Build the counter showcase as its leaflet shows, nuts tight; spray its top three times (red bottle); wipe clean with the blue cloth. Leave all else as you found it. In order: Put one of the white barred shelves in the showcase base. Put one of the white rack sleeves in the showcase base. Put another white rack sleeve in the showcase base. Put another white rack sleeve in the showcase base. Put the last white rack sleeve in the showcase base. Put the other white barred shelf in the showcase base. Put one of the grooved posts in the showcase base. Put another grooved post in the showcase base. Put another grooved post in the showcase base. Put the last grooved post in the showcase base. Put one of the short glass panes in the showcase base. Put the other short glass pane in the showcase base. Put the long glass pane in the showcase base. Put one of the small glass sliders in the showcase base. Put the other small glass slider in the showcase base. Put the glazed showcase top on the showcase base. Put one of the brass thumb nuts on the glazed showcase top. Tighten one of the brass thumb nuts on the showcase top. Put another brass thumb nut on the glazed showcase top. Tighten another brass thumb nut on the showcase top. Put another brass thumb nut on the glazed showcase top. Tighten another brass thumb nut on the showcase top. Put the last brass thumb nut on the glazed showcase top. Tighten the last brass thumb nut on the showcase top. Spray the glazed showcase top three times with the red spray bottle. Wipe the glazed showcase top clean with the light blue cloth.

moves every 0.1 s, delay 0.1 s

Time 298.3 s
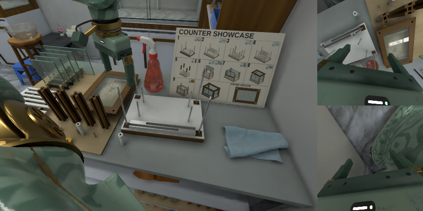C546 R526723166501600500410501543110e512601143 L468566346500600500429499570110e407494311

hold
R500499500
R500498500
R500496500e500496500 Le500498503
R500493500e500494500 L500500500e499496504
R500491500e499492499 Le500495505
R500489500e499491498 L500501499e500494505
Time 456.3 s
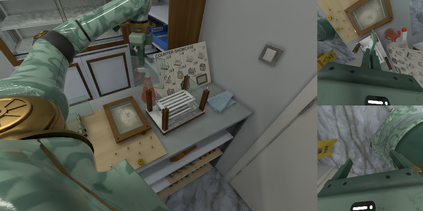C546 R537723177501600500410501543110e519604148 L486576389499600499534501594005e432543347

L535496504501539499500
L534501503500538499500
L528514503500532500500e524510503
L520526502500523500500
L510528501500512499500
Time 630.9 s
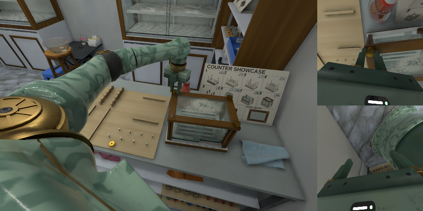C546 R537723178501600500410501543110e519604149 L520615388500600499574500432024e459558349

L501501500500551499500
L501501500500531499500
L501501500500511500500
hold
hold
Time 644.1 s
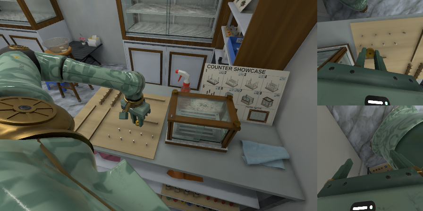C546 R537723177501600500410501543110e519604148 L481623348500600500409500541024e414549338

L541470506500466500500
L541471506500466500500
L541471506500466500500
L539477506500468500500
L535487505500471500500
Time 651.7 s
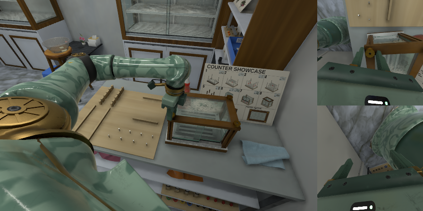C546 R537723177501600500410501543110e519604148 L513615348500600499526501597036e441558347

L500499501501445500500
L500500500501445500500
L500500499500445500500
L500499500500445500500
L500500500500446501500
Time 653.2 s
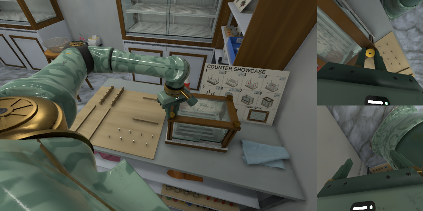C546 R537723177501600500410501543110e519604149 L513615349501600500409501458024e441551349

L500500500499553500500
L500500500499554499500
L500500500499555499500
L500500500500555499500
L499500500500555499500e499509498
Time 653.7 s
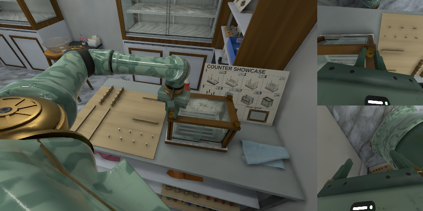C546 R537723177501600500410501543110e518604149 L513615349501600499414501551024e440554348

L499500500499555499500
L499500500499555500500
L499500500499555500500
L499500500499555500500
L499500500499555499500
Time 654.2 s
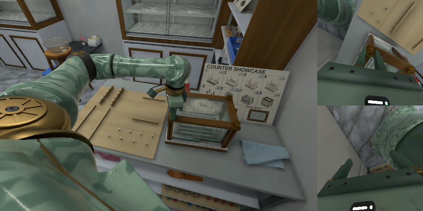C546 R537723177501600500410501543110e518604149 L513615348500600499502501600024e441558347

L499500501499555499500
L499500501499555500500
L499500501500555500500
L499500501500555500500
L499500501499555500500
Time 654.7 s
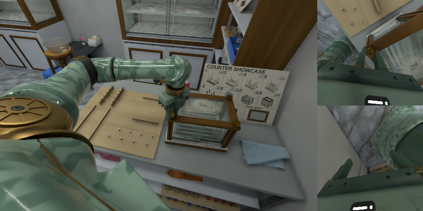C546 R537723177501600500410501543110e518604149 L513615348499600499593501538024e441562347

L499500502499555500500
L500500502499555499500
L500500502500555499500
L500500501500555499500e500511496
L501500501500555499500
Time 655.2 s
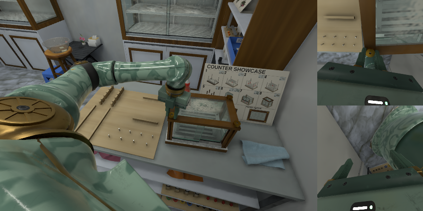C546 R537723178501600500410501543110e519604149 L513615348499600500584501446024e442565346

L501500501499555499500
L501500501499555499500
L501500501499555499500
L501500500499551499500
L501500500499531499500
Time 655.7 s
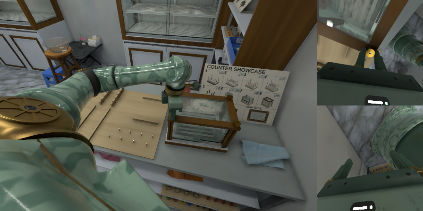C546 R537723178501600500410501543110e519604149 L513615349499600501495501400024e442570344

L501500500499510499500
hold
hold
L501500500499500500512
hold
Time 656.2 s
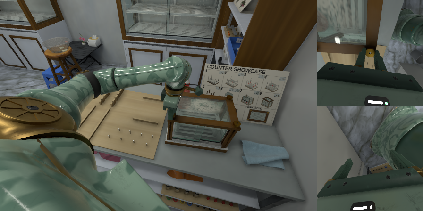C546 R537723177501600500410501543110e519604149 L513615349500600501467501405024e442571343

hold
hold
L500499499500496499500
L500499499500476500500
L500500500501455501500
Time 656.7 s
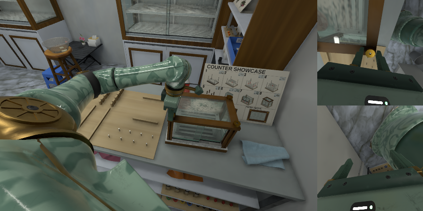C546 R537723177501600500410501543110e519604149 L513615349500600500475500403036e442571343

L500500500501447501500
L500499500500446500500
L499499500500445500500e499495502
L499499500501445501500
L500500500501445501500
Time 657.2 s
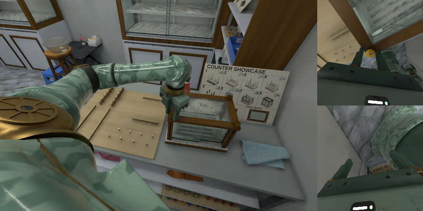C546 R537723177501600500410501543110e519604148 L513615349499600500569500428036e441567345

L501500500501445500500
L500500499500445500500
L499499500500445501500
L500499500500445501500
L500500500501445500500
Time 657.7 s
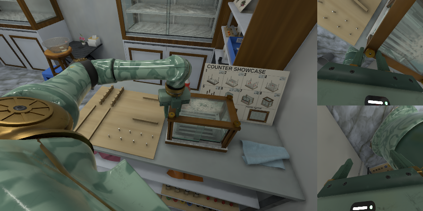C546 R537723177501600500410501543110e519604148 L513615348499600499594501535036e441562346

L500500500501445501500
L500499500500445501500
L500499500500446500500
L500499500500446500500
L500500500500445500500
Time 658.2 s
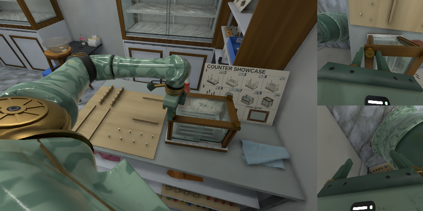C546 R537723177501600500410501543110e518604148 L513615348500600499516501599036e441558347

L500500500501445501500
L500500500500445501500
L500499500500445500500
L500499500500445500500
L500499500500445501500
